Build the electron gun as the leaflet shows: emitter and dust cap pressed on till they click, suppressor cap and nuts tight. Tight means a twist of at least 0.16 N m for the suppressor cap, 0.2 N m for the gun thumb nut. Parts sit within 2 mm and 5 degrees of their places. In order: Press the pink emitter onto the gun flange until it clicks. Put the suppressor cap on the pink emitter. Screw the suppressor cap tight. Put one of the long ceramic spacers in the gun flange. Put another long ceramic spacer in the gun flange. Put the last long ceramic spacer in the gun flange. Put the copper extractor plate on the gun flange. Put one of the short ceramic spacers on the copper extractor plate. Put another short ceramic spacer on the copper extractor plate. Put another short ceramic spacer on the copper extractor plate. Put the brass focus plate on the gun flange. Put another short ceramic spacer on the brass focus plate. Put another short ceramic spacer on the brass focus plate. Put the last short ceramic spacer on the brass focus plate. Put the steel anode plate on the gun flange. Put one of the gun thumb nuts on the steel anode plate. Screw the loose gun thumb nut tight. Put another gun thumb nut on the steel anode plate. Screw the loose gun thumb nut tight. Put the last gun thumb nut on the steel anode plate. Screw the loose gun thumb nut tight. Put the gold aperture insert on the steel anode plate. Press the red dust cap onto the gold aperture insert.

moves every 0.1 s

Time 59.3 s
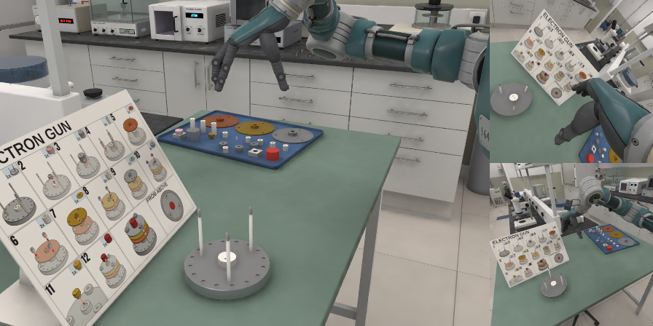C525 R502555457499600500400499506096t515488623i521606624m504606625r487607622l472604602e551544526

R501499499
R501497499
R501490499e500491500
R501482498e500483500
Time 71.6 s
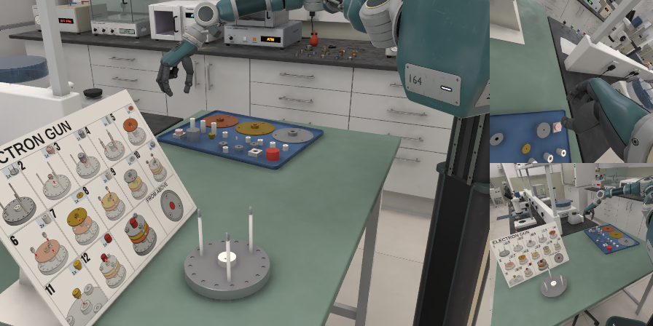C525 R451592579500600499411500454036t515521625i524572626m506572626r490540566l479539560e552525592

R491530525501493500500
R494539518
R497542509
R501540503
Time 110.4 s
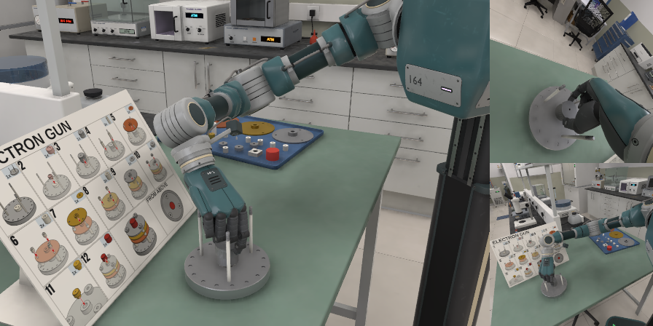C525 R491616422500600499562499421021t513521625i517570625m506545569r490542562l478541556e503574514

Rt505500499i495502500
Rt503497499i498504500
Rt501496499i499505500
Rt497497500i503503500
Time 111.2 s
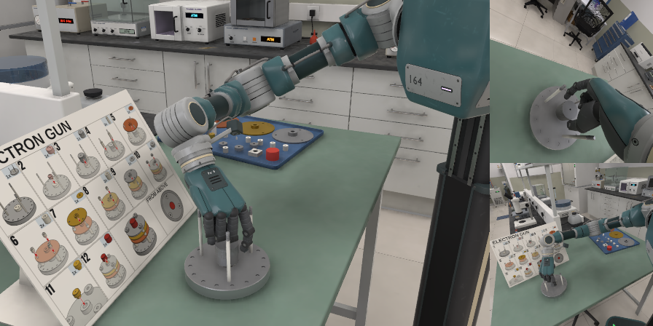C525 R491616422500600500561500421021t497522624i534570626m507545569r490542562l479541556e503574515

Rt500514500i500487498
Rt510518499i491483496
Rt513519498i490483495
Rt516513499i492487496
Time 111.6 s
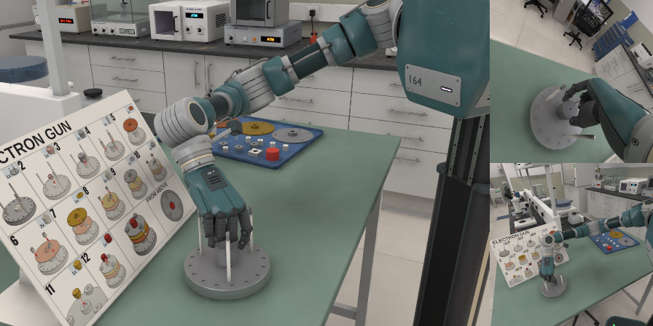C525 R490616422500600500561500421010t497529624i532563625m507545569r490542562l479541556e503574515

Ri492488496
Rt517512498i492488495
Rt517514497i491487495
Rt516516496i491487495
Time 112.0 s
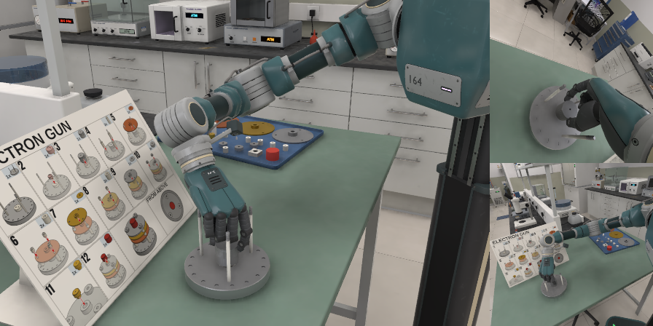C525 R491616422500600500562500421017t504524625i527567625m507545569r490542562l479541556e503574515

Rt516517495i491486495
Rt514519495i492484495
Rt512520494i494483495
Rt510521494
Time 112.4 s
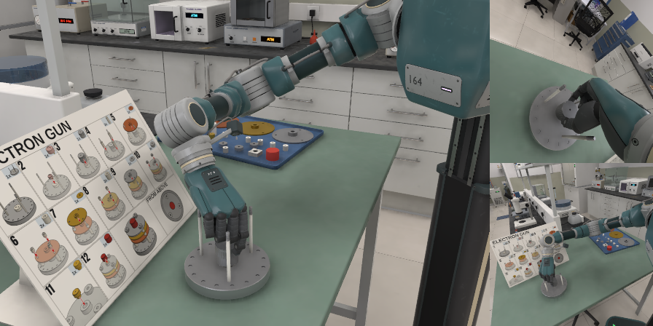C525 R491616422500600500562500421021t516522625i515570625m507545569r490542562l479541556e503574515

Rt503499499i498503500
Rt500496500i499506500
Rt498496500i501505500
Rt491498500i507503500
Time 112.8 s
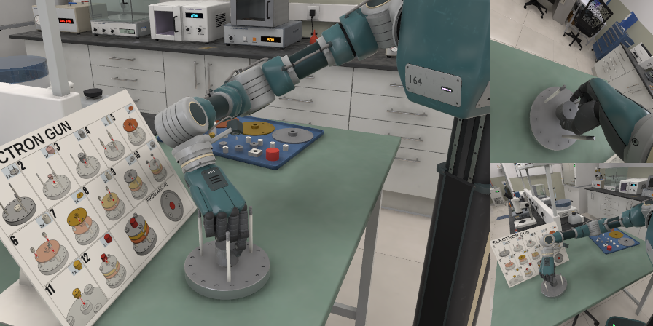C525 R491616422500600499562499421027t517518625i514575626m507545569r490542562l479541556e503574515

Rt484502500i516498500
Rt480507500i519493500
Rt485509500i515491500
Rt495512500i504489499
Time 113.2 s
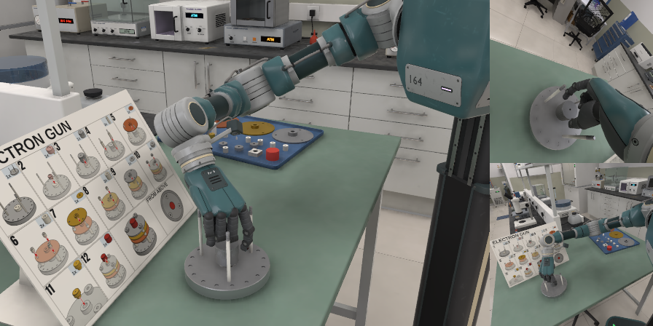C525 R491616422500600500561500421018t496524625i535569626m507545569r490542562l479541556e503574515

Rt507516499i494485497
Rt513519498i490482495
Rt516513499i492487496
hold
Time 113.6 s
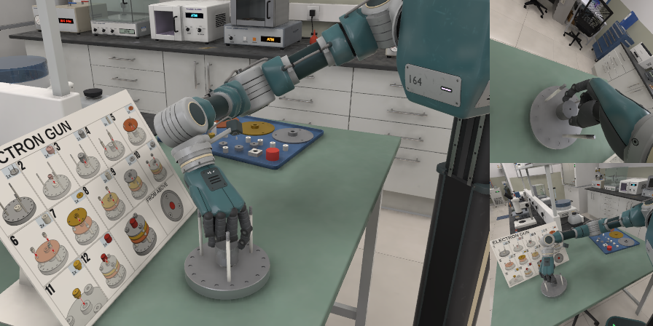C525 R490616422500600500561500421012t499527625i532563625m507545569r490542562l479541556e503574515

Rt516513498i492488495
Rt516515497i491488495
Rt516516496i490488495
Rt516517495i490487495
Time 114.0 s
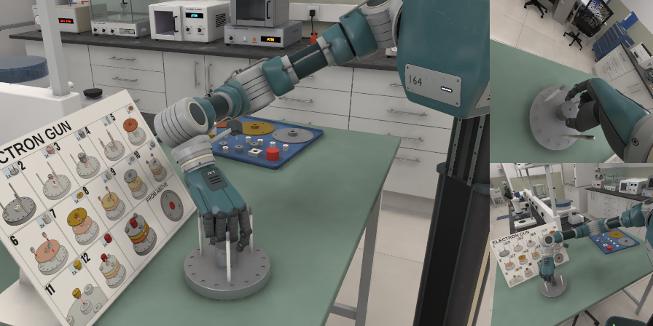C525 R491616422500600500562500421019t506522625i525568625m507545569r490542562l479541556e503574515

Rt515519495i492485495
Rt513520494i494484495
Rt511521494
Rt504500499i497502500
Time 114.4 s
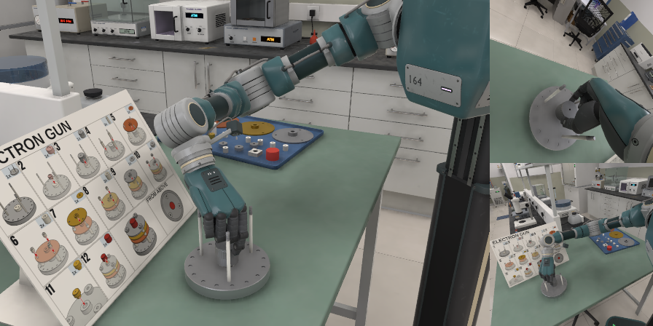C525 R491616422500600499562499421021t517521625i515570625m507545569r490542562l479541556e503574515

Rt501497499i498505500
Rt500496499i500505500
Rt495497500i505504500
Rt487500500i513500500
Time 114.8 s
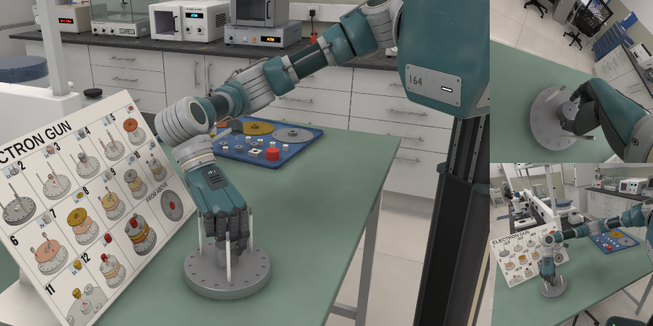C525 R491616422500600500561500421028t515517624i517576625m507545569r490542562l479541556e503574515

Rt480505500i518495500
Rt481509500i517491500
Rt491511500i509490500
Rt503515500i498486498
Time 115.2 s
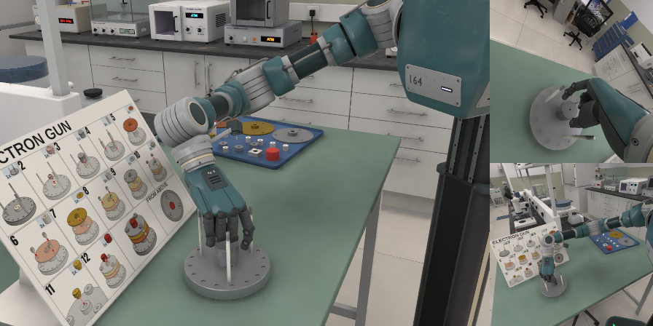C525 R491616422500600500561500421015t495526624i535566625m507545569r490542562l479541556e503574515

Rt512518499i491483496
Rt517514500i491486496
Rt516513499
Ri492488496
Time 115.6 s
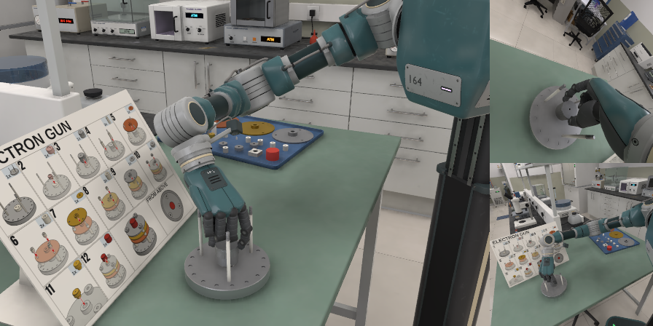C525 R490616422500600500561500421013t500526625i532564625m507545569r490542562l479541556e503574515

Rt515514497i491488495
Rt516515496i490487495
Rt516516495i490487494
Rt516518495i492486495
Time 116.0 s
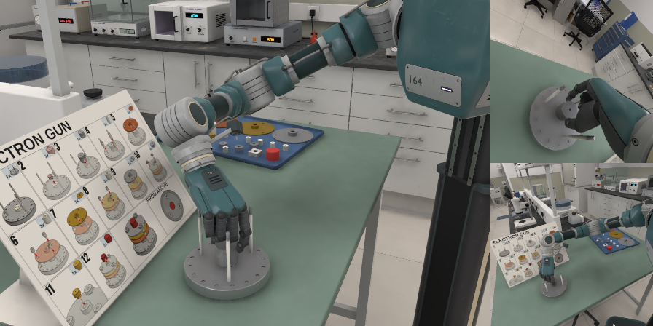C525 R491616422500600500562500421020t508522625i523568625m507545569r490542562l479541556e503574515

Rt514520495i493484495
Rt512521494
Rt505501499i495502500
Rt502498499i498503500
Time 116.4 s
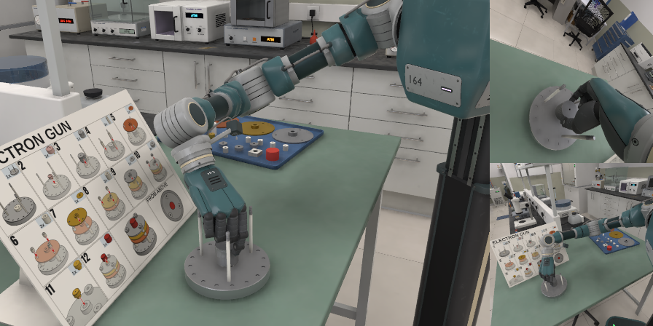C525 R491616422500600499562499421023t517520625i515572625m507545569r490542562l479541556e503574515

Rt501496499i499505500
Rt498497500i502504500
Rt490499500i509502500
Rt482504500i516497500
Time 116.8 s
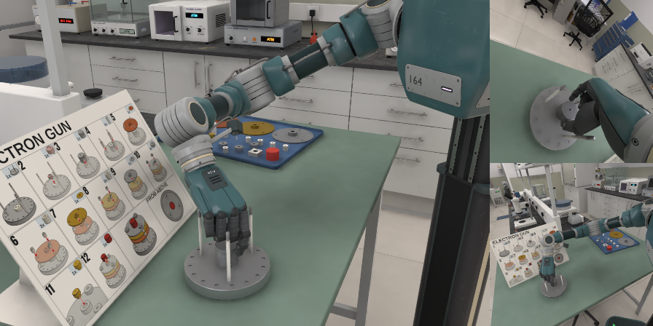C525 R491616422500600500561500421028t511517624i520576626m507545569r490542562l479541556e503574515

Rt480508500i519492500
Rt487510500i513491500
Rt498513500i502488499
Rt509517499i493484496
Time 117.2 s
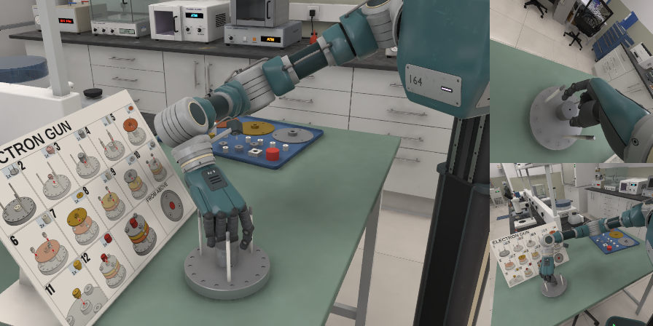C525 R491616422500600500561500421012t496527625i534564625m507545569r490542562l479541556e503574515

Rt514519498i490482495
R502500499t516513499i492487496
Rt516512499i492488496
Rt517512498i491488495
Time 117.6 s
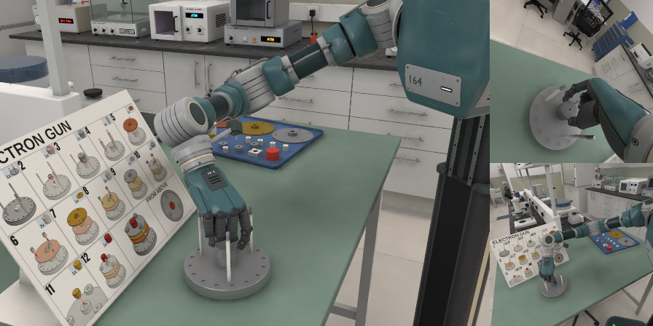C525 R491616422500600500561500421014t500526625i531564625m507545569r490542562l479541556e503574515

Rt516514497i490488495
Rt516516496i490487495
Rt516518495i491486495
Rt515519495i493485495
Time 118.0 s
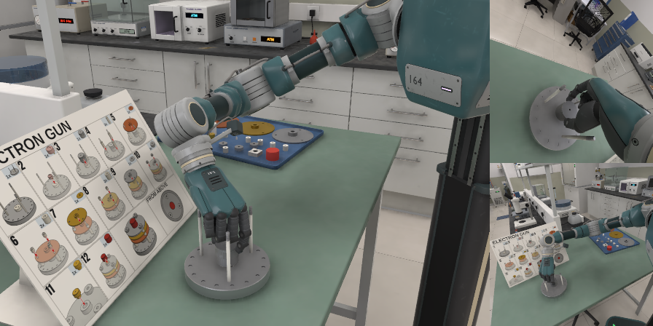C525 R491616422500600500562500421021t510521625i522569626m507545569r490542562l479541556e503574514

Rt513520494i494483495
Rt510521494
Rt502500499i496502500
Rt500496499i499505500
